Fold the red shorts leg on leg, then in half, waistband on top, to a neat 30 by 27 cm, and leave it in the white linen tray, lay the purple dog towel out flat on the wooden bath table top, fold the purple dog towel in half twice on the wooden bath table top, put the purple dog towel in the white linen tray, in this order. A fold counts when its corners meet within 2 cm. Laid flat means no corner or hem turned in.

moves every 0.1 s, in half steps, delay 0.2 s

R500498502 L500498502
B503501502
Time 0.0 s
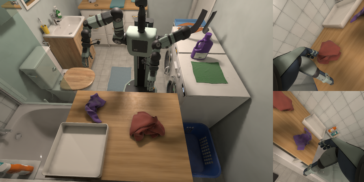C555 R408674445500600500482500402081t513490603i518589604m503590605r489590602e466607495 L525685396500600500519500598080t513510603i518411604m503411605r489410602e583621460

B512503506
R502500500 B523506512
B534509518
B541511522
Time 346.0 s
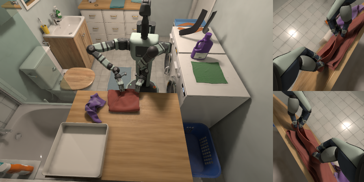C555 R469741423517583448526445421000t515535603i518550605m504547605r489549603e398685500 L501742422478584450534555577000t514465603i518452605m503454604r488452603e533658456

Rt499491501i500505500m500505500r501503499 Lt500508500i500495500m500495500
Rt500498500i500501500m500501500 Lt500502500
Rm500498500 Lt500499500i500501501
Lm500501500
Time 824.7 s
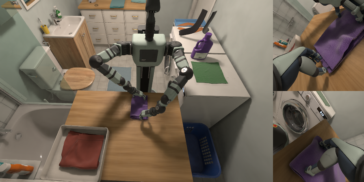C555 R507744406499600500600501495081t513494603i518591604m503590605r490590602e433647416 L518741358500600500600500491028t513481604i517441605m503440606r489440602e585659400

hold
hold
Ri500503498
Ri500503498
Ri500503498
hold
hold
Rm500498501
Ri501503498
Rt500501500i501503498m500497500
Ri501503498
Ri500504498
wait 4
Rm500498501
hold
Ri501503498
Ri501503498
Ri501503498
hold
hold
Ri501504498
L502502502
Rm500497501 L502504500
L502506500
L502508500
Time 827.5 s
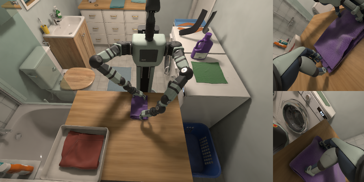C555 R507745406499600500600501495081t513494603i518591603m503590605r490590602e433647416 L518742358500600500600500491028t513481604i517441605m503440606r489440602e585659400

Ri500503498 L500510500
Ri500503498 L500510500
Ri500503498 L502510502
Rm500497500 L502508502
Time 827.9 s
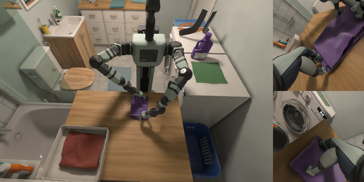C555 R507745406499600500600501495081t513494603i518591604m503590606r490590602e433647416 L518744358500600500600500491028t513481604i517441605m503440606r489440602e584661400

L502508502
L500506502
Rm500498500
hold
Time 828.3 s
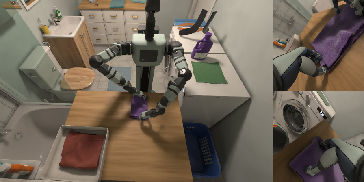C555 R507745406499600500600501495081t513494603i518591604m503589605r490590602e433647416 L518746357500600500600500491028t513481604i517440605m503440606r489440602e583662400

Ri501504498 L502500504
hold
hold
Rt499500500
hold
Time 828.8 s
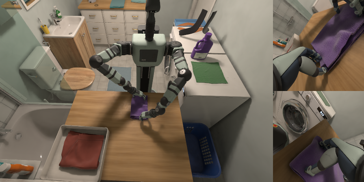C555 R507745406499600500600501495081t513494603i518591604m503590605r490590602e433647416 L519746358500600500600500491028t513481604i518440606m503440606r489440602e584662400

Rm500497501
hold
Ri500503498 Li501499501
Ri500503498
Rt500500501i500503498
hold
hold
Rt501500500i501504498m500498501
hold
Li500500499
hold
Li499500499
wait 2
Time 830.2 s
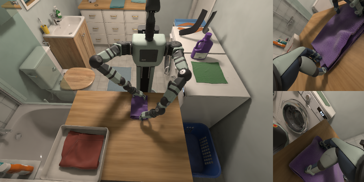C555 R507745406499600500600501495081t513493603i518591603m503590606r490590602e433647416 L518746358500600500600500491028t513481604i517440605m503440606r489440602e584662400

hold
hold
Li500500501
Rm501498500
hold
Ri500503498
Ri500503498 Li501500500
Ri500503498
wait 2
Rm500498501
hold
Lt500498500i500502500m500502500r500501500
L500500502t500495500i500506500m500506500r500505500
hold
L498498502500500498500t500495500i500506500m500506500r500505500
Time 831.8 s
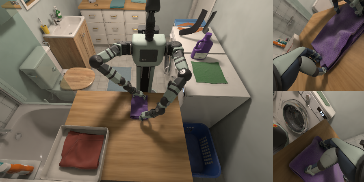C555 R507745406499600500600501495081t513493603i518591604m503590606r490590602e433647416 L518746358500600500600500491025t513480605i518442606m503442606r489441602e583662400

L498498502t500496500i500507500m500506500r500505500
Rm500498500 L496498502500500498500t500496500i500507500m500506500r500505500
L496500502t500496500i500507499m500506499r500505500
L496500502500500498500t500495500i499508499m500506499r500505500
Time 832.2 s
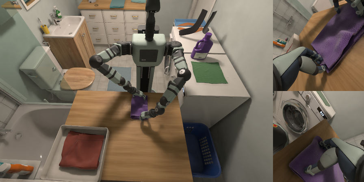C555 R507745406500600500600500495081t513493603i518591604m503590606r490590602e433647416 L518746358501600500600499491014t513475605i518448606m503449606r489447602e583662400

L496498504t500495500i499507500m500506500r500505500
Rt500501500 L496498504t500495500i500506499m500505500r500505500
L496498502t500495500i500507499m500505500r500505500
L496498502t500494499i500506498m500506499r500505500
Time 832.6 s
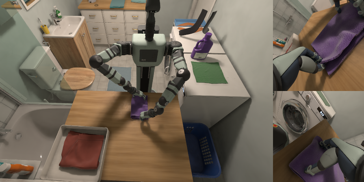C555 R507745406499600500600501495081t513493603i518591603m503590605r490590602e433647416 L516746358502600500600498491002t513470605i518456606m503456606r489454602e581662400

L496498502t500492499r500505500
Lt500488496i499506498m501503498r500505500
Ri501503498 Lt502471487i498516493m501507496
Ri501503498 Lt505459474i497525486m501511493
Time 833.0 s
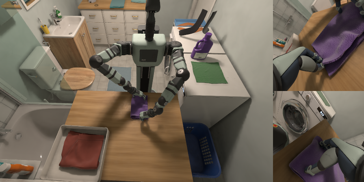C555 R507745406499600500600501495081t513494603i518591603m503590605r490590602e433647416 L515746358502600500600498491000t513469606i518457606m503460605r489459602e580662400

Ri501503498 Lt507458470i497528483m501511493
Ri500503498 L502500502t507462472i497529483m501508495
hold
hold
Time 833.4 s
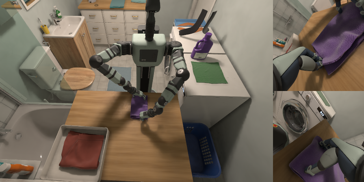C555 R507745406499600500600501495081t513494603i518591604m503590605r490590602e433647416 L515746358502600500600498491000t513461603i518456606m504468601r489461602e580662400

hold
Lt507465474
Ri501503498 Lm500503498
hold
hold
Rm500497501
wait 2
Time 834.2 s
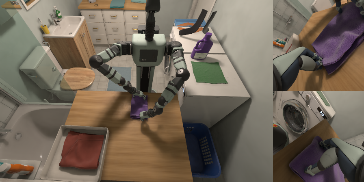C555 R507745406499600500600501495081t513494603i518591604m503590605r490590602e433647416 L515746358502600500600498491000t512459602i518456606m504469600r489461602e580662400

Ri500503498
Ri500503498
Ri500503498
hold
Rm500498500
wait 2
Ri501503498
Ri501503498 L502496502
Ri501503498 L502494502
Ri500503498 L502492502
Ri500503498 L504492502
Ri500503498 L504494502
Ri501503498 L504496504
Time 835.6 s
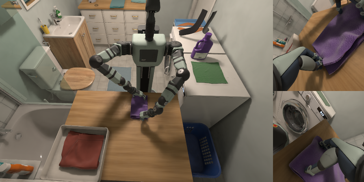C555 R507745406499600500600501495081t513494603i518591604m503590605r490590602e433647416 L515745358502600500600498491000t512459602i518456606m504469600r489461602e580661400

Ri501504498 L506496504
L508496502
L508498502
L508498504
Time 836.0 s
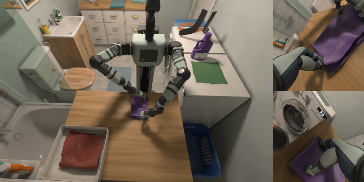C555 R507745406499600500600501495081t513494603i518591604m503590605r490590602e433647416 L517744358502600500600498491000t512459602i518456606m504469600r489461602e582661400

L510498504
Ri500503498 L510498504
Ri500503498 L510498504
Ri500503498m500498501 L508498502
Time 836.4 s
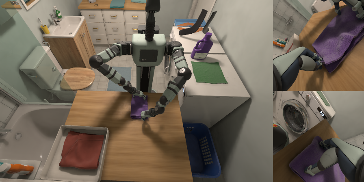C555 R507745406499600500600501495081t513494603i518591603m503590605r490590602e433647416 L518744358502600500600498491000t512459602i518456606m504469600r489461602e583660400

Ri500503498 L506500502
Ri500503498
hold
Ri501503498
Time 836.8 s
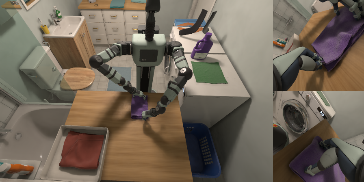C555 R507745406499600500600501495081t513494603i518591604m503590605r490590602e433647416 L520744358502600500600498491000t512459602i518456606m504469600r489461602e584660400

Ri501503498
Ri501503498
Ri500504498m501497501
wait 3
Ri501503498m500498500
Ri501503498
Ri501503498
Ri500503498
Ri500503498
Ri500503498
Ri500504498
hold
Lt507469477i496526485m500502499r500499500
L502498502t504484490i498511495m499491503r499492501
Ri501503498 Lt501509501i500494499m499481505r498480502
Ri501503498 Lt500523502i500484500m499472506r500482500
Ri501503498 Lt501527503i499481499m499471506
Lt500528502i498485498m500474504r502493499
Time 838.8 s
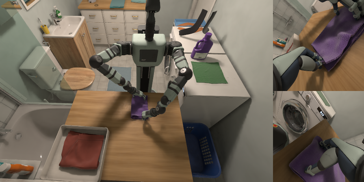C555 R507745406499600500600501495081t513494603i518591603m503590605r490590602e433647416 L520744358502600500600498491000t512459601i518454606m504467599r488454603e584660400

Ri500503498 Lt500510501i498491498m500487501
Ri500503498 Lt500501500m500492500
Ri500503498 Lt500496500
Ri500503498 L502498500i500502500
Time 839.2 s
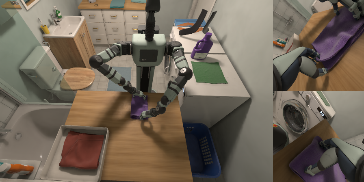C555 R507745406499600500600501495081t513494603i518591604m503590605r490590602e433647416 L520744358502600500600498491039t513486604i517433604m503436605r490439603e584660400

Ri500504498 L504498500i500504500m501499501
L504498500i500506500m501500501
L504498500i500506500m501501501
L502498498i500506501m500502501
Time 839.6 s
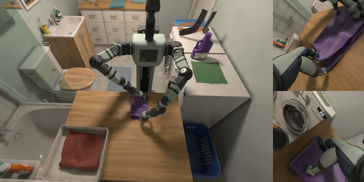C555 R507745406499600500600501495081t513494603i518591604m503590605r490590602e433647416 L520744358502600500600498491035t513482604i517434604m503434605r490439603e584660400

Ri501503498 L502498498
Ri501503498 L502498500i499504500m500501500
Ri501503498 L502498500i499503500m500501500
L502498498m500501500
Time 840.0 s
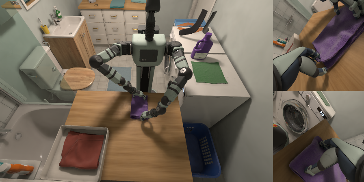C555 R507745406499600500600501495081t513494603i518591604m503590605r490590602e433647416 L520744357502600500600498491031t513482604i518439605m503437606r490439603e584660400

Ri500503498 L502498498i500502500
Ri500503498 L502498498
Ri500503498
Ri500503498 L502498500i500501500
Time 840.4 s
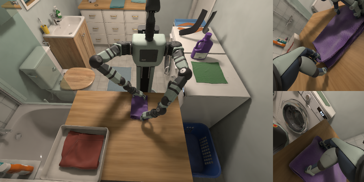C555 R507745406499600500600501495081t513494603i518591604m503590605r490590602e433647416 L521743356502600500600498491030t513482604i517440605m503439606r490439603e583660400

Ri501504498 Lm500500499
Rm500498500
Li499500500
hold
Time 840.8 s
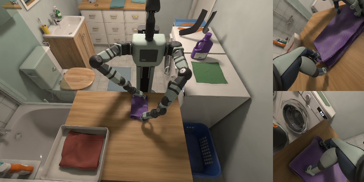C555 R507745406499600500600501495081t513494603i518591604m503590605r490590602e433647416 L521743356502600500600498491030t513482604i517440605m503439605r490439603e583660400

Ri500503498 Li500499500
Ri500503498
Ri500503498
Ri500503498m500498501 Lm501500501
Ri500503498 L502498500
Ri500503498 L502498496
Ri500503498 L500496492
Ri501503498 L502492486
Ri501504498 L502490486
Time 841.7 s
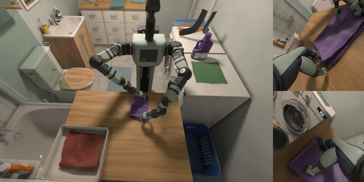C555 R507745406499600500600501495081t513494603i518591604m503590605r490590602e433647416 L521743355502600500600498491030t513482604i518439605m504439606r490439603e583660400

L504488488m500501499
L506486490
L508484494500498504500
Ri500503498 L510480500500498506500i499501499
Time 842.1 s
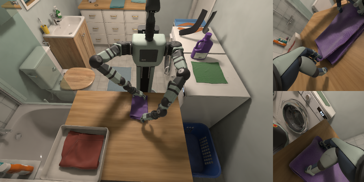C555 R507745406499600500600501495081t513494603i518591603m503590605r490590602e433647416 L521741352502600500600498491031t513482604i519439606m504439605r490439603e580660400

Rt501500500i500503498 L512478502498498506500i498501499
L514478504498498506500
Ri501503498 L514478504500498506500
Ri501503498 L514480506500498504500i498502500
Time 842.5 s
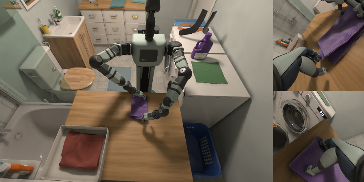C555 R507744406499600499600501495081t513494603i517591603m503589605r490590602e433647416 L523738352498600500600502492031t513482604i519438605m503439605r490439603e585658400

Ri501503498m502498500 L510484506500498504500m500500501
Ri501503498 L508488504e512508502
Ri501503498 Le504508500
Ri501504498 Li498503499
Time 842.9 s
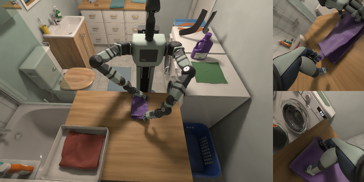C555 R507744406499600499600500495081t513494603i518591604m503589605r490590602e433647416 L525735353495600501600505493031t513482604i518438605m503439605r490439603e590657401

Rm501499501
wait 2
Li499502500m501499500
Rm501499500
hold
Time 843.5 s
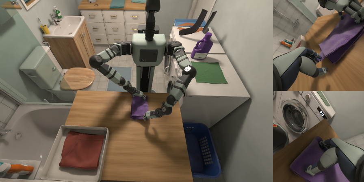C555 R507744406499600499600501495081t513494603i518591604m503590606r490590602e433647416 L525734353495600501600505493030t513482604i518439605m503439605r490439603e590657401

Ri500503498 Lm501499500
Ri500503498m501500500
Ri500503498 Li499503499
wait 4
Ri501503498 Li499503500
Ri501503498 Lm500498500
Ri501503498
hold
hold
Ri500503498
Ri500503498
Ri500503498
hold
Ri501503498 Li499504499
Ri501503498
Ri501503498
Rm501500501
hold
Rt501500500i500503498
Ri500503498m501500500 Lm501499501
Ri500503498
Ri501503498
Ri501503498
Ri501503498 Lm501498500
L502498502
Ri500503498m501500500 L502500504
Ri500503498 L504502506498500498500
Ri500503498 L504504508498500496500m500498501
L504506510500500496500
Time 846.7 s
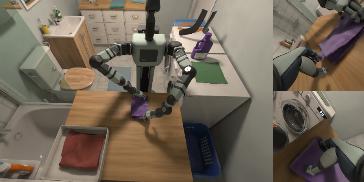C555 R507745406499600499600501495081t513494603i518591604m503590605r490590602e433647416 L525735353495600501600505493030t513482604i518439605m504439605r490439603e590657401

Ri501503498 L504508514500500494500
Ri501503498 L502510514500502494500m500499500
Ri501503498 L502510514500502494500i499502499
Ri500503498 L502510512
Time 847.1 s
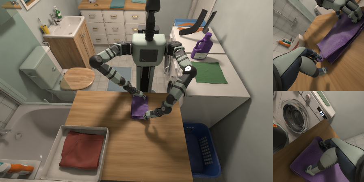C555 R507745406499600500600501495081t513494603i518591604m504590605r490590602e433647416 L526737355499600500600501493030t513482604i517440605m504438606r490439603e590656401

Ri500503498 L502510512m500499500
Ri500503498 L502512512500502498500i500501500
Ri500503498 L500512510
L500512508m500499500
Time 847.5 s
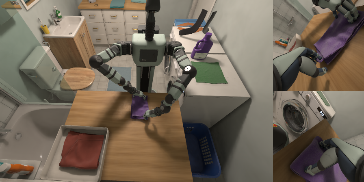C555 R507745406499600500600501495081t513494603i518591604m504590605r490590602e433647416 L527739357502600500600498492030t513482604i517440605m503439605r490439603e590657401

L500512508i499500500
Ri501503498 L502510508i500500501
Ri501503498 L502506506
Ri501503498 L502502504
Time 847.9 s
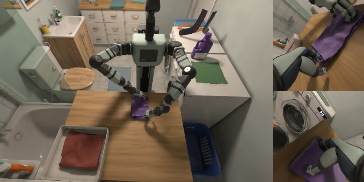C555 R507745406499600500600501495081t513494603i518591604m504590605r490590602e433647416 L526742359502600500600498491030t513482604i517440605m503439605r490439603e590658401

Ri500503498
Ri500503498m500499500 L500500502i500500499
Ri500503498 Li500499499
Ri500503498
Ri500503498
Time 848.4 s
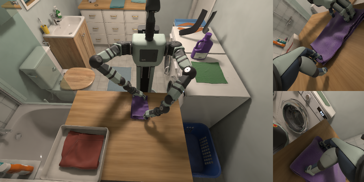C555 R507745406499600500600501495081t513494603i518591604m504590605r490590602e433647416 L526743359502600500600498491030t513482604i517440606m503438605r490439603e590658401

Lm500501500
Ri501503498
Ri501503498
Ri501503498
Ri500503498
Ri500503498 Li500499501
Ri500503498
Ri501503498
Ri501503498 Lm501501500
Ri501503498 Li501500500
Ri500503498
Ri500503498 Lm500502500
Ri500503498 Li500499500
Ri500503498
Ri501503498 Li499499500
Ri501504498
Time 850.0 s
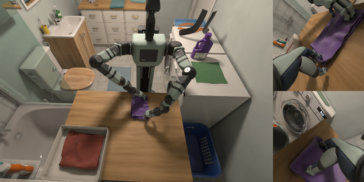C555 R507745406499600500600501495081t513494603i518591603m503590605r490590602e434647416 L526743359502600500600498491030t513482604i518438606m503439605r490439603e590658401

hold
hold
Ri500503498 Lm500499500
Ri500503498
Ri500503498 Li500500499
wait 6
Li499501501
Rt501500500i501503498
Ri501503498 L500500504m500500499
Ri501503498 L498500506
L496502506
L496502506m500499500
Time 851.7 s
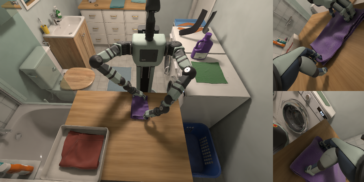C555 R507745406499600500600501495081t514494603i518591604m503590605r490590602e434647416 L526743359502600500600498491030t513482604i517439606m503439605r490439603e590658401

Rm500499501 L496504506
Ri500503498 L498504506
Ri500503498 L500504504i501500500
Ri500503498 L500506504m500499501
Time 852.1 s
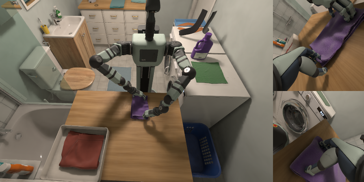C555 R507745406499600500600501495081t514494603i518591604m503590605r490590602e434647416 L525744360502600500600498491030t513482604i517439606m503439605r490439603e590659401

L500506504
L500504502i500500499
Ri501503498
Ri501503498
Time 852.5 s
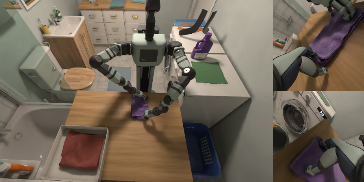C555 R507745406499600500600501495081t514494603i518591604m503590606r490590602e433647416 L525745360502600500600498491030t513482604i518439605m503439605r490439603e589660400

Ri501503498
Li500500501
hold
Lt499506500m500503500
Rm500500499 Lt497517500m500510500
Lm501517493
Ri500503498 Lm501517492
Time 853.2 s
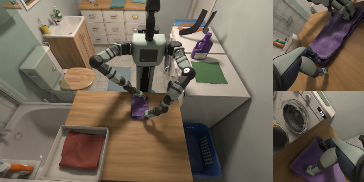C555 R507745406499600500600501495081t514494603i518591604m503590605r490590602e433647416 L525745360502600500600498491034t512488604i518440606m503442605r490439603e589660400

Ri500503498 Lt499505500m501516491
Ri500503498m500499501 Lm501514489
Lm500510490
Ri501503498
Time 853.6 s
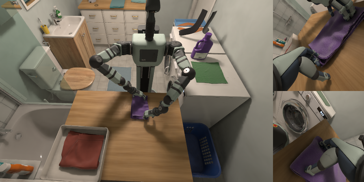C555 R507745406499600500600501495081t514494603i518591604m503590605r490590602e434647416 L525746360502600500600498491035t510500604i518440606m504463595r490439603e589660400

Ri501503498 Lm500502498
Ri501503498
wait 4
Ri500503498
Ri500503498
hold
Ri501503498
Ri501503498
Ri501503498
Ri501503498
Ri501503498
Ri500503498
Ri500503498
Ri500503498 L502496502
Ri501503498 L502490500
Ri501503498 L500488496
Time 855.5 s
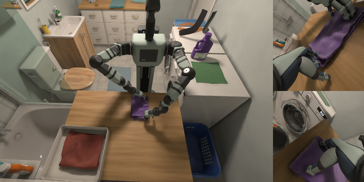C555 R507745406499600500600501495081t514494603i518591604m503590605r490590602e434647416 L525745360502600500600498491033t510500604i518440606m504469589r490439603e589660400

Ri501503498m501499501 L500490492
Ri501503498 L500492486
Ri500503498m501499500 L499492480
Ri500503498 L499494478
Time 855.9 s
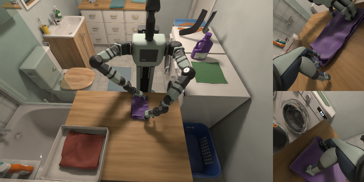C555 R507745406499600500600501495081t514494603i518591604m503590606r490590602e434647416 L525744359502600500600498491033t510500604i518439606m504469589r490439603e588659400

Ri500503498 L501496476
Ri500503498 L501494476
Ri500504498 L501490476
L501486478
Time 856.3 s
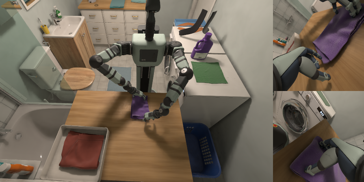C555 R507745406499600500600501495081t514494603i518591604m504590605r490590602e433647416 L525742353502600500600498491033t510500604i518439606m504469589r490439603e584660400

L505486478
Ri501503498 L507486482
Ri501503498m500499501 L510486488500498502500
Ri501503498 L510486494498494506500
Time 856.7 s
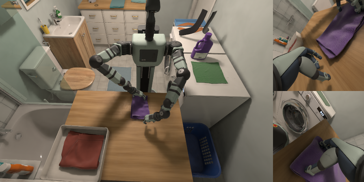C555 R507745406499600500600501495081t514494603i518591603m504590605r490590602e433647416 L525740347502600500600498491033t510500604i518439606m504469589r490439603e580661400

L514488498498492510500
Ri500503498m500499500 L516488502498490514500
Ri500503498 L518490501498490514500
Ri500503498 L520490499500490514500
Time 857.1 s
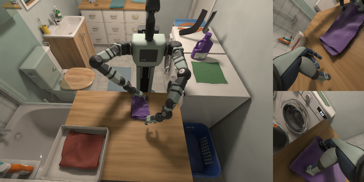C555 R507745406499600500600501495081t514494603i518591603m503590606r490590602e433647416 L528737345497600499600503495033t510500604i518439606m504469589r490439603e586661400

L522490501500490514500
L524490501498490514500
L528492501498492514500
L530492501498490514500
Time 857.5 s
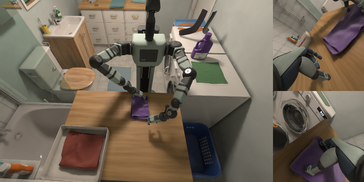C555 R507745406499600500600501495081t514494603i518591604m503590605r490590602e433647416 L531735345486599498599514503033t510500604i518439606m504469589r490439603e596662402

Ri501503498 L530492501500490514500
Ri501503498 L532492501500490514500
Ri501503498 L534494501498490514500e540522515
L532494501498492512500e534522515
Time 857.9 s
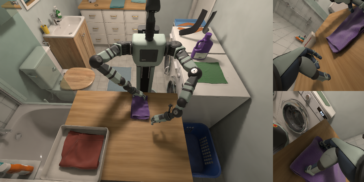C555 R507745406499600500600501495081t514494603i518591604m503590605r490590602e433647416 L537734345477597497597523509033t510500604i518439606m504469589r490439603e603663404

Ri500503498 L528496501500494510500
Ri500503498 L520498503500494508500
Ri500503498 L514496502498496506500
Ri501504498
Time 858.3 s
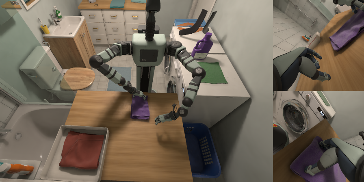C555 R507745406499600500600501495081t514494603i518591604m503589605r490590602e433647416 L544733345468595494593532516033t510500604i518439606m504469589r490439603e613667408

L502500502
hold
Rt500501500
hold
